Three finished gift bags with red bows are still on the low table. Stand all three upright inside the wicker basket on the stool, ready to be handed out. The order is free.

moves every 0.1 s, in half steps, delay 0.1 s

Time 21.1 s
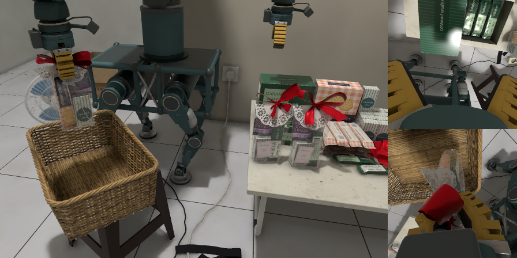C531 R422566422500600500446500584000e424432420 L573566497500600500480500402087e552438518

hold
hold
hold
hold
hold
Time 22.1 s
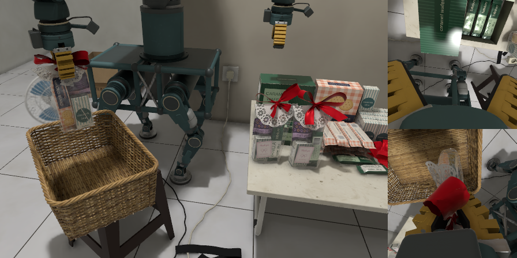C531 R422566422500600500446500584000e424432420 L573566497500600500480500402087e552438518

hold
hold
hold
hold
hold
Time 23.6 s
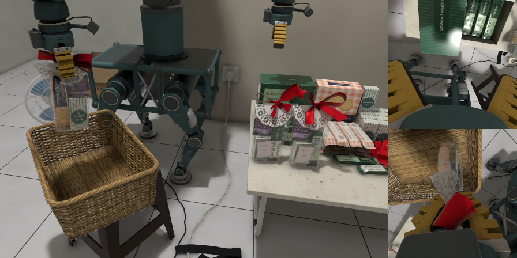C531 R422566422500600500446500584000e424432420 L573566497500600500480500402087e552438518

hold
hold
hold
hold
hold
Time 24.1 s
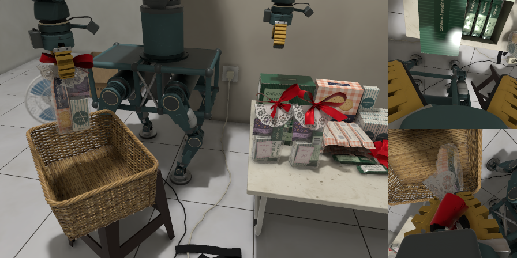C531 R422566422500600500446500584000e424432420 L573566497500600500480500402087e552438518

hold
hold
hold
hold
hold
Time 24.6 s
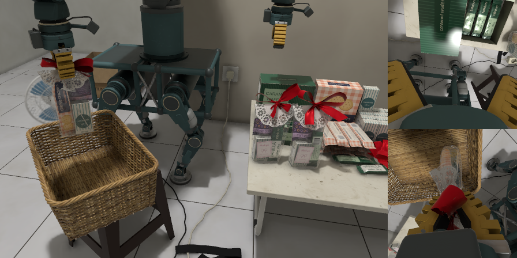C531 R422566422500600500446500584000e424432420 L573566497500600500480500402087e552438518

hold
hold
hold
hold
hold
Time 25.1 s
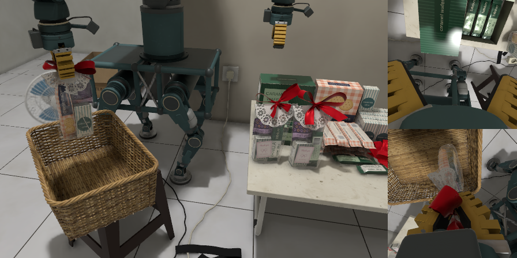C531 R422566422500600500446500584000e424432420 L573566497500600500480500402087e552438518

R499520502
R498544506
R498562506
R499570502e501574485
R500574500e508578484
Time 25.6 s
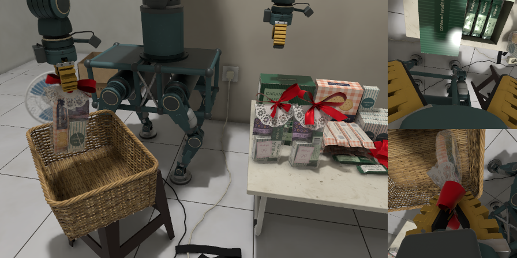C531 R421579423500600500446500584000e423445417 L574566497500600500480500402087e552438518

R500574500e501576492
R500570500e499570496
R499566502
R500550500
R500534500
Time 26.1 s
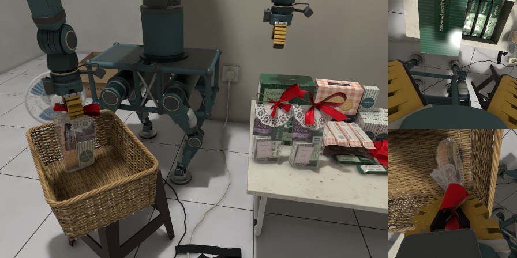C531 R421597423500600500446500584000e423464417 L574566497500600500480500402087e552438518

R502528501
R502526501500500500540
R501516498500500500540
R500506500500500500540
R500502500500500500540
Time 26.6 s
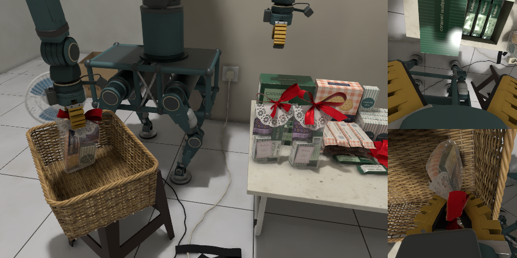C531 R421602423500600500446500584006e424468417 L574566498500600500480500402087e552438518

R500502500500500500540
R500500500500500500521
hold
hold
hold
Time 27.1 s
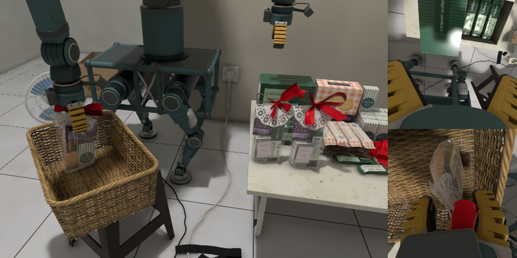C531 R421602423500600500446500584054e424469417 L574566497500600500480500402087e552438518

hold
hold
hold
hold
hold
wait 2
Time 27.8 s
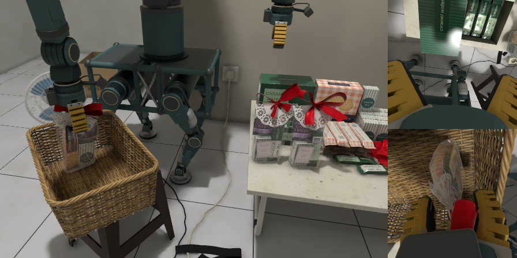C531 R421602423500600500446500584054e424469417 L574566497500600500480500402087e552438518

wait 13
R500480500
R500460500
R500444500
R500436500
R500420500
R502408501
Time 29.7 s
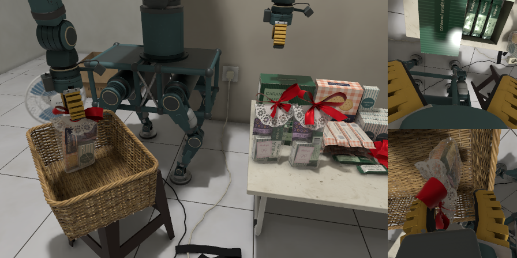C531 R421590423500600500446500584054e424457416 L574566497500600500480500402087e552438518

R516404502
R537412503503502499515
R566438504503504499500
R591468507500506500500
R606490507500508500500
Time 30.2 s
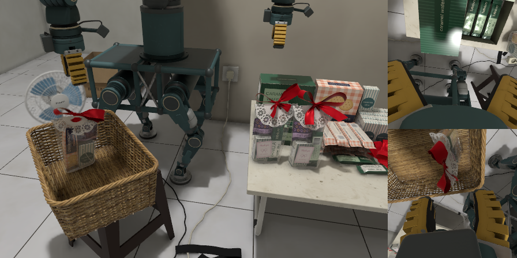C531 R432566424500600500448500585064e435433414 L574566498500600500480500402087e552438518

R608498506500510500500
R606502506500510500500
R607504508500510500500
R606504507500510500500
R607502508500512500500
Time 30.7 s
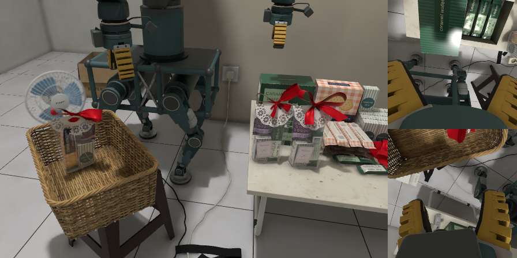C531 R462566425500600500456500590070e460435406 L574566497500600500480500402087e552438518

R606502507502512501500
R608502506500510500500
R606502506500510500500
R608502506501510498500
R609502509501510498500
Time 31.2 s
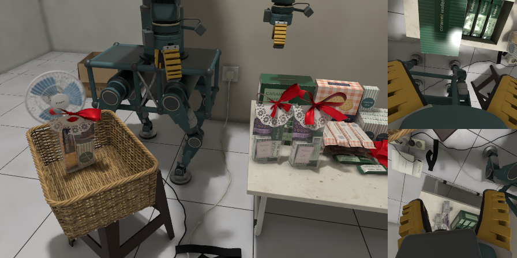C531 R491567427500600500466500594070e486436406 L573566497500600500480500402087e552438518

R606502507500510500500
R606502506500510500500
R606504507500512500500
R605504509500512500500
R606502506500510500500
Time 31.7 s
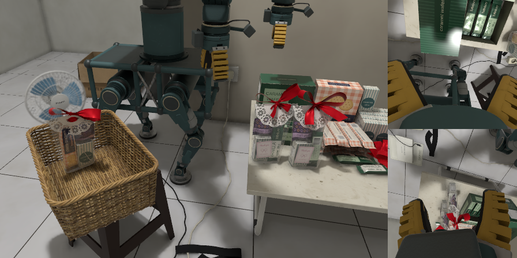C531 R521568429500600501476499597070e514436416 L573566497500600500480500402087e552438518

R606502507500510500500
R606502507500510500500
R604502507500510500500
R606502507498510499500e622512642
R607502508498510499500e601528641
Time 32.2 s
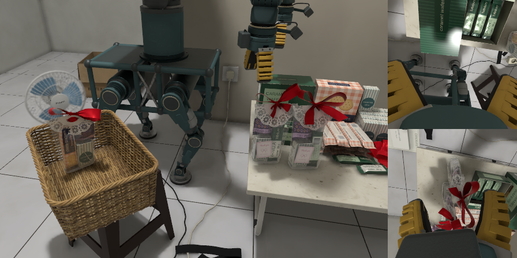C531 R549568431500600501486499599070e546436445 L573566497500600500480500402087e552438518

R608502506500510500500
R607502508500508500500
R606500507498506499500
R604502507498504499500
R599502507500504500500
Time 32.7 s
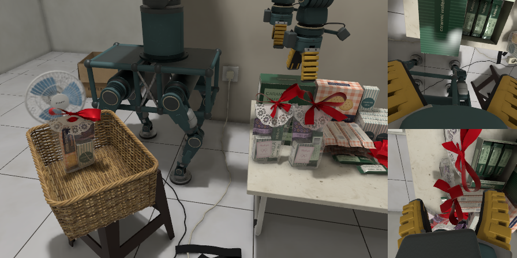C531 R576569433500600500493500600070e559446470 L574566498500600500480500402087e552438518

R576502506
R552502503
R527502501
hold
hold
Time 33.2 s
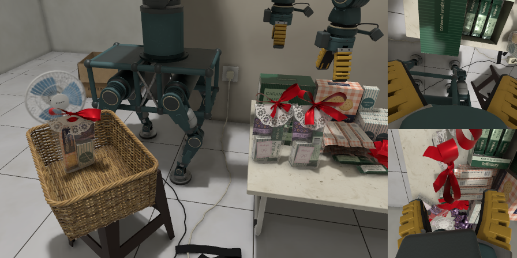C531 R595569434500600501495499600070e562456478 L574566498500600500480500402087e552438518

hold
hold
hold
R484514498
R470532500
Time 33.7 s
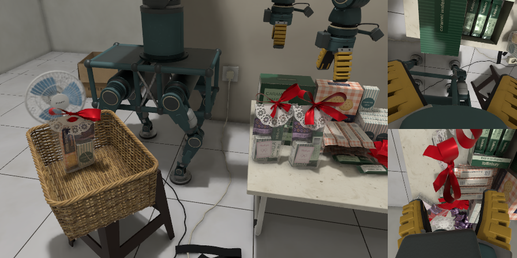C531 R594569434500600500494500600070e562456478 L574566497500600500480500402087e552438518

R470552500
R481564500498502499500
R491570501
R497566501
R500560500
